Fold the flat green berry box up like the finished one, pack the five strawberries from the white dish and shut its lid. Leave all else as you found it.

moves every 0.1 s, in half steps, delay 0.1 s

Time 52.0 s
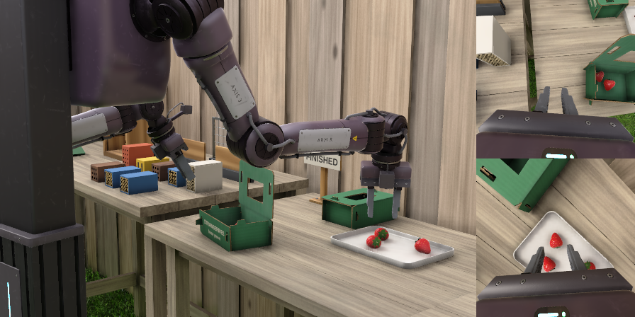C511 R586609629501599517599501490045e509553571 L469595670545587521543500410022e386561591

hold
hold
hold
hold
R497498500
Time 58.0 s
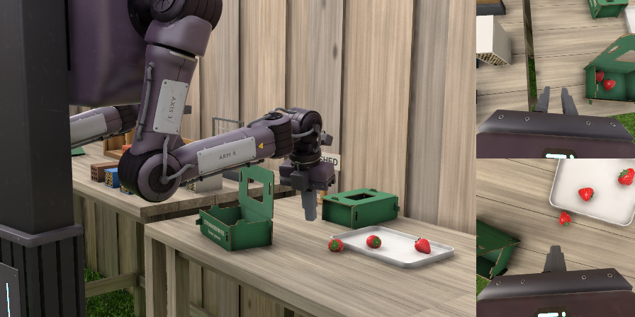C511 R542604602513598518582500443000e463564538 L468595670545587521543500410022e386561591

R532514517498530503500
R533514520498530503500
R533514520499530502500
R534514518499530502500
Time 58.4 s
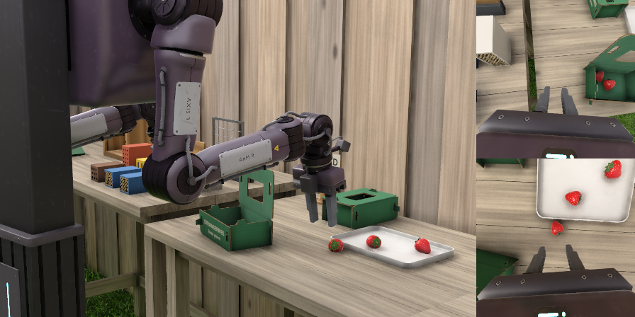C511 R549607606514598513566500425045e474566540 L469595670545587521543500410022e386561591

R528512516499528502500
R520508513499520502500
R512504507499512502500
hold
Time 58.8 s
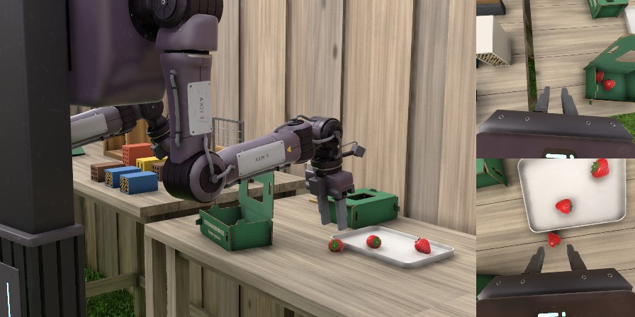C511 R555610609515598509553500416045e481566543 L469595670545587521543500410022e386561591

hold
R498498499
hold
R500500500500496500500
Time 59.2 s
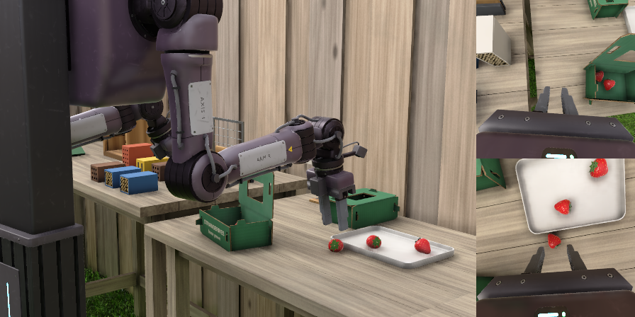C511 R555610609515598509553500415045e481566543 L468595670545587521543500410022e386561591

R499506502500488500500
R499510502500480500500
R500514503501474498500
R503516502501470498500
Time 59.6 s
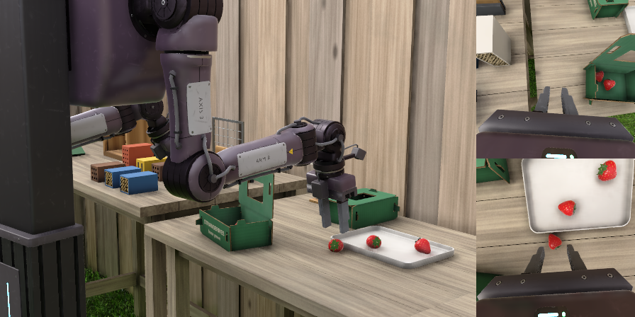C511 R555612610513598511565500424045e479566545 L469595670545587521543500410022e386561591

R500518503500468500500
R500524503500474500497
R500532500500484500496
R498536499500492500500
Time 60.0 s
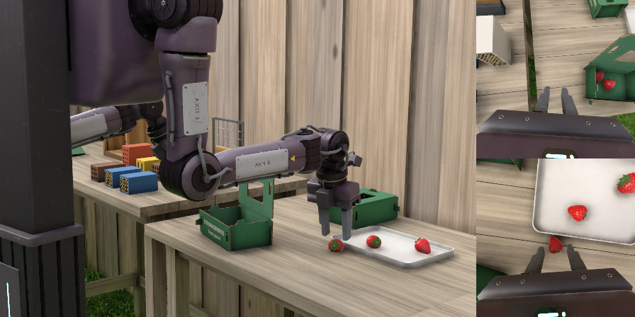C511 R556618610511598514578500437045e478566548 L469595670545587521543500410022e386561591

R498528499
R498518499
hold
hold
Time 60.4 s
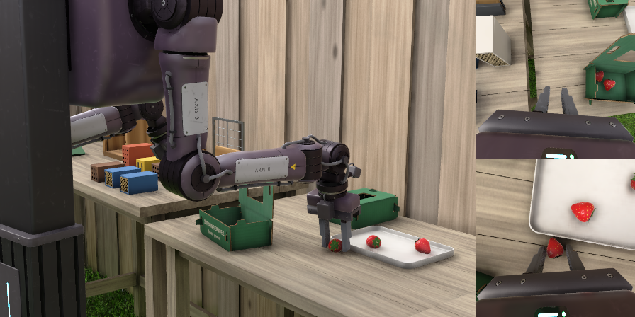C511 R556623610511598514579500438041e478566548 L469595670545587521543500410022e386561591

R498498499500500500497
R498498499500500500496
hold
R498498499500500500497
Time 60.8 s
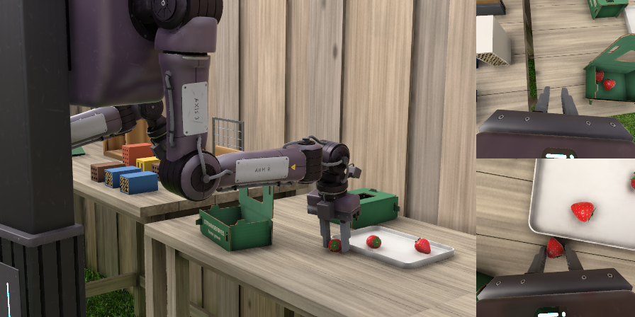C511 R556623610511598514579500438037e478566548 L469595670545587521543500410022e386561591

hold
R498498499501500498497
hold
hold
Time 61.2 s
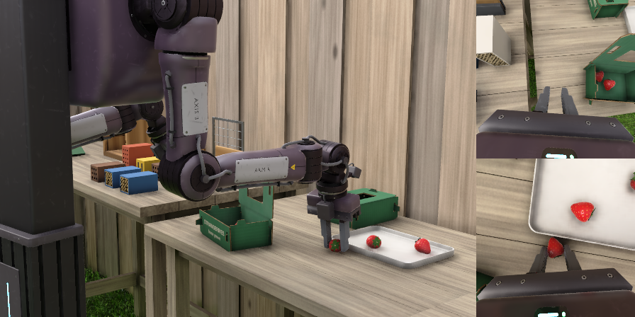C511 R556623610511598514579500438032e477566547 L469595670545587521543500410022e386561591

hold
hold
R500474500
R498448499
R490436493500502500500
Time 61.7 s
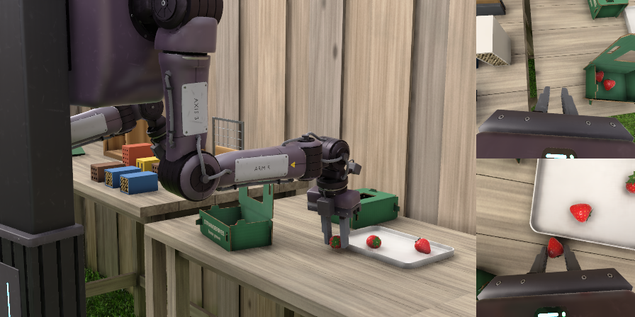C511 R556617610511598515579500438032e477566548 L469595670545587521543500410022e386561591

R480436480500506500500
R462446461502514497500
R442458444504520495500
R427470444504520495500
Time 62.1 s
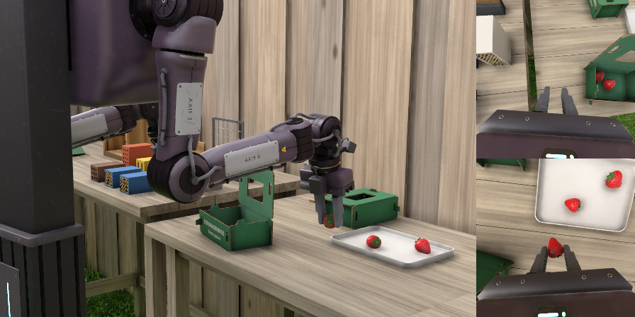C511 R548605602515598515572500431032e469565539 L469595670545587521543500410022e386561591

R417480454504520495500
R411486468504518495500
R408490483504514498500
R404494495504512498500
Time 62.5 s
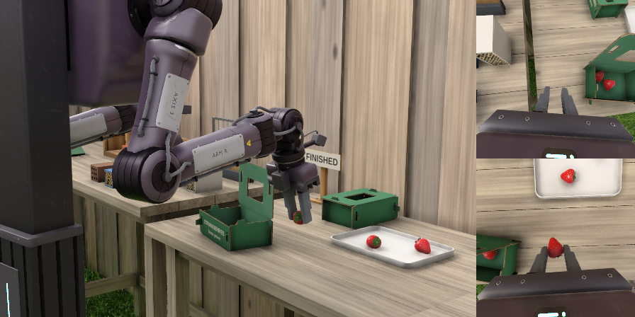C511 R529602595520597515562500422032e462559516 L468595670545587521543500410022e386561591

R403494509504512498500
R405496529504512501500
R416500547504510501500
R432502566505508504500
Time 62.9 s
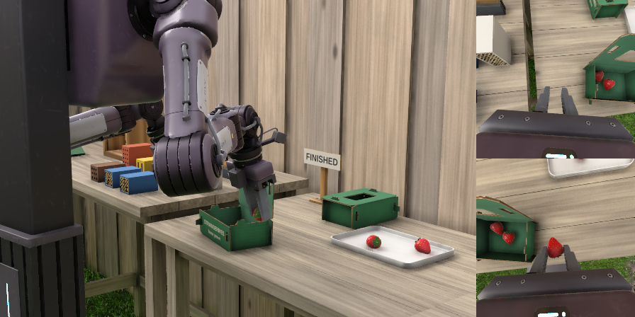C511 R508601601522596517555502417032e489553502 L469595670545587521543500410022e387561591

R445502582505508506500
R451500594505508506500
R453500595506506505500
R455500592506504505500
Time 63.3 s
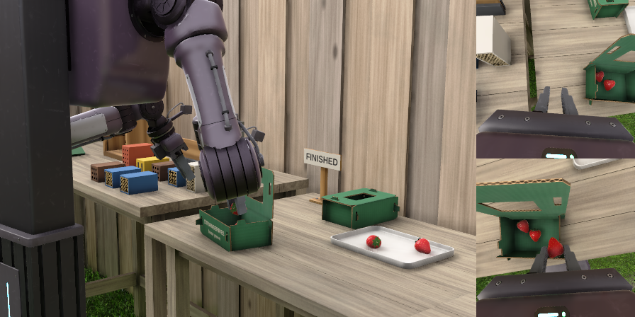C511 R497602620519596519550507414032e498560521 L468595670545587521543500410022e386561591

R459500587505504506500
R467500570504504505500
R476500547505504504500
R489498524
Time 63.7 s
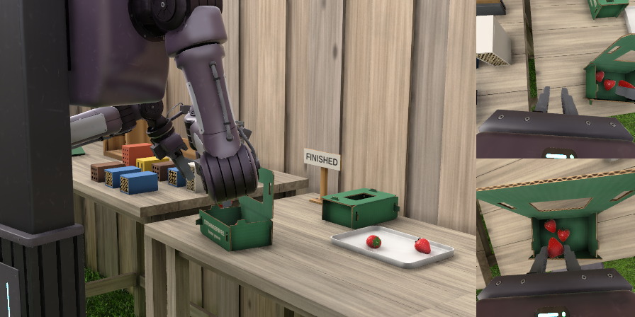C511 R490602635517596521546511412032e496563536 L468595671545587521543499410022e386561591

hold
hold
R500500497
R498502499
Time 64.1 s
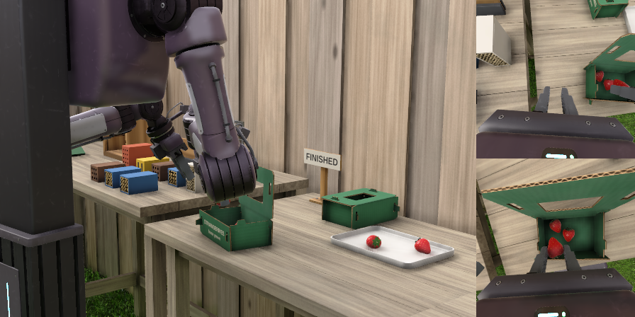C511 R490602636516596522546512412032e495564537 L468595670545587521543500410022e386561591

R497514500498500506500
R497528500493500512500
R496538499492500517500
R494540501491500518500
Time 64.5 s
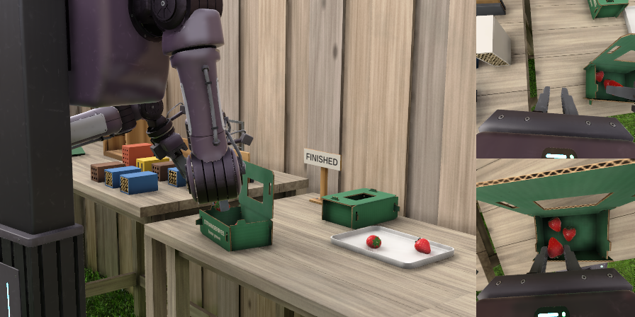C511 R489608637508598518545512412032e485565537 L468595670545587521543500410022e386561591

R494540501492500514500
R494536501497500508500
R494534501
R496532499
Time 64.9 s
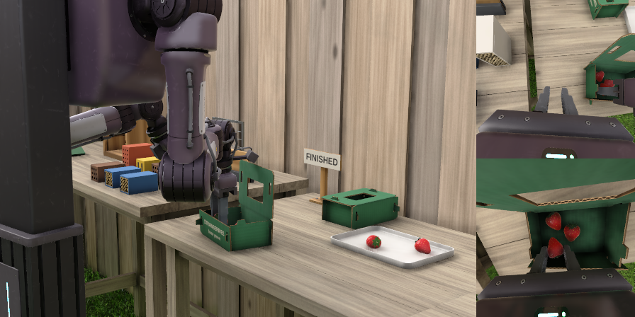C511 R488617637501599514544512411032e477566540 L468595670545587521543499410022e386561591

R494528501500500500500
R494524501500500500508
R497514500
hold
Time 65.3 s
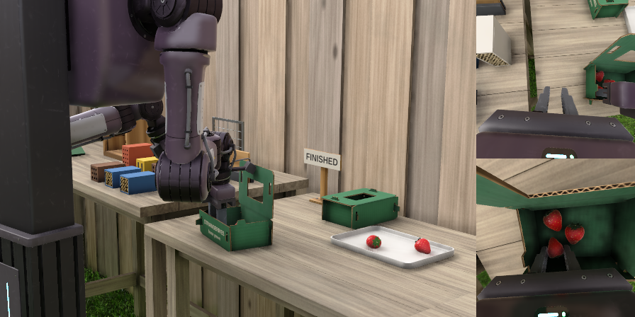C511 R487622638501599514544512411032e476566540 L468595670545587521543500410022e386561591

hold
hold
hold
hold
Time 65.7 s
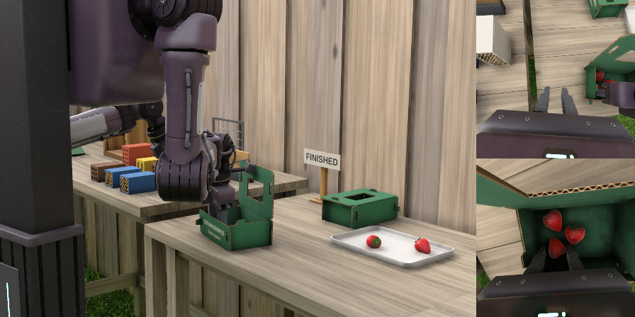C511 R487622638501599514544512411040e476566540 L468595670545587521543499410022e386561591

hold
hold
hold
R501498496
hold
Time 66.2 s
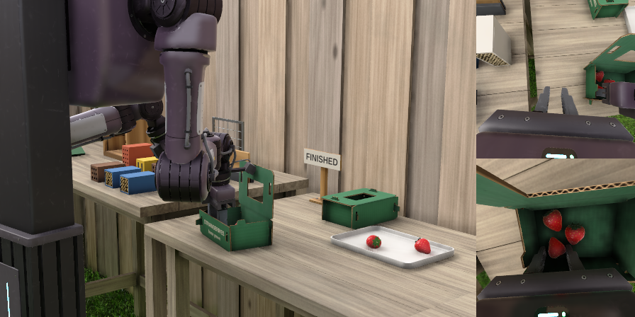C511 R488622637501599514544512411040e476566540 L468595670545587521543499410022e386561591

hold
hold
R502474497
R506448495501500498500
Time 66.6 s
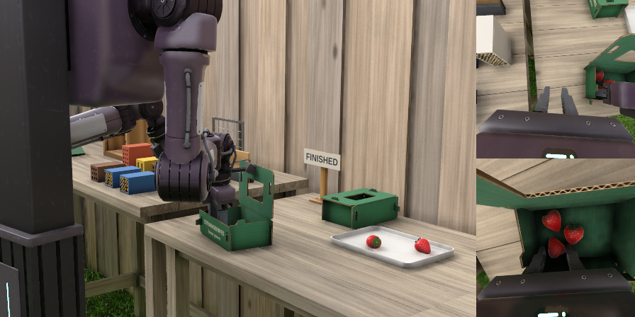C511 R488621637501599514544512411040e476566540 L468595670545587521543499410022e386561591

R508436496504500491500
R506436495508500483500
R505460494
hold
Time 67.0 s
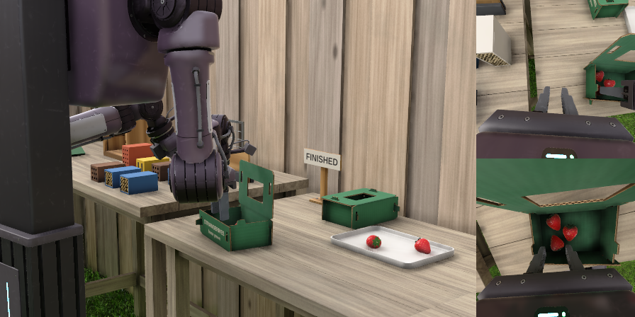C511 R489608636509598518546512412040e486565537 L468595670545587521543499410022e386561591

Re507500508
R497498500
R508488486502496494506
R525472461505492484500e562486464
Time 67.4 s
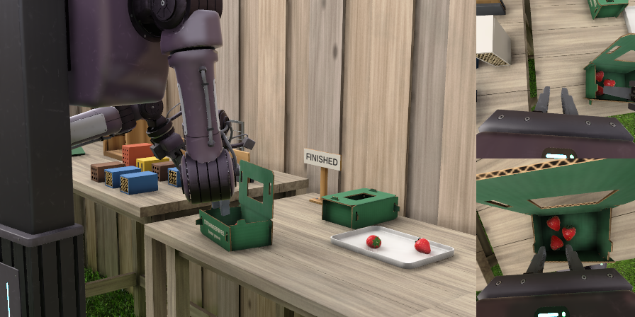C511 R490607636509598518546512412040e488565537 L468595670545587521543499410022e386561591

R538468436503488482500e566478440
R546482420498484489500e525478421
R548492411496482492500
R549494409495482494500
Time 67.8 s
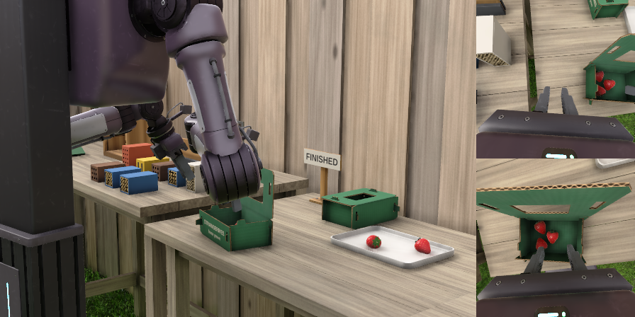C511 R499602621517596521556508417046e495560520 L469595670545587521543500410022e386561591

R553494414495482494500
R558496421495480494500
R568496434496476495500
R583498447495474496500
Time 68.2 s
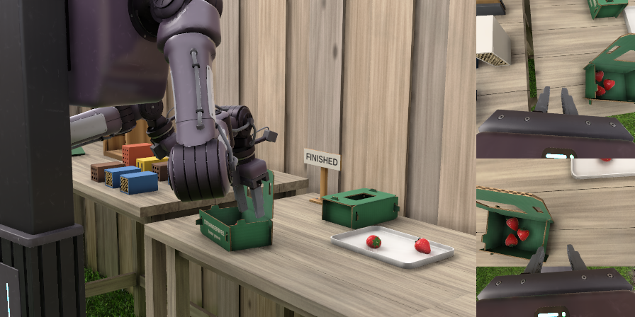C511 R511601603518596520568503427046e472557507 L469595670545587521543500410022e386561591

R592504462494472498500
R596508483493470500500 L499500502
R597508498493470502500
R600508508496472502500
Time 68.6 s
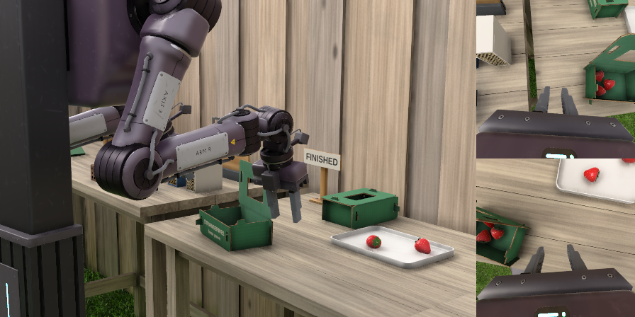C511 R532602596514597520583499444046e456562533 L468595670545587521543499410022e387561592

R597508511498474503500e565522592
R596506513497476500500e580516573
R596506515497478500500
R595508517497480500500
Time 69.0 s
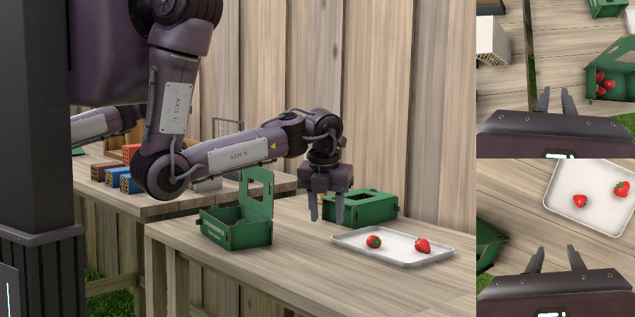C511 R554604599508598520592500461046e471565552 L469595670545587521543500410022e386561591

R597508518498480499500
R598508517498480499500
R597508518498482499500
R595508517498482499500
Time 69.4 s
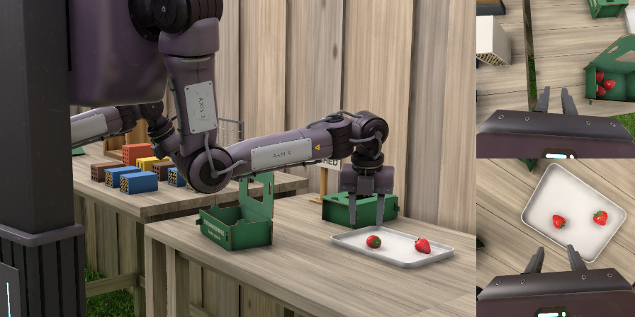C511 R576606603504598519597501476046e492562562 L469595670545587521543500410022e386561591

R595506517498482499500
R594506519498482499500
R583506516498484499500
R562504512498488499500
